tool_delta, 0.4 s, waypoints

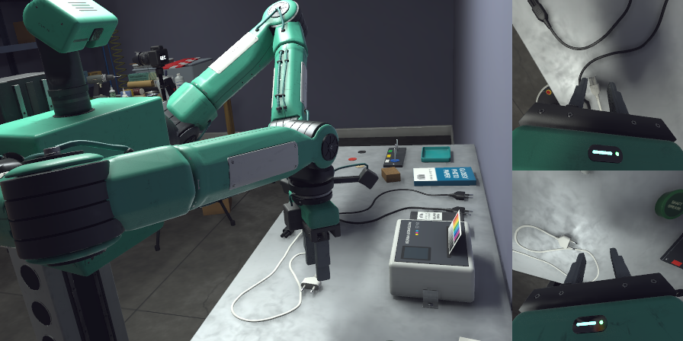R 52 404 691, -1 100 1, 22 1 -98, 44. L 73 454 1022, 17 96 21, 58 7 -81, 36. Camera 498, -4 31 95, 99 12 0

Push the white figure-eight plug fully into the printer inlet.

R564547487499501537500 L478501494510511446500
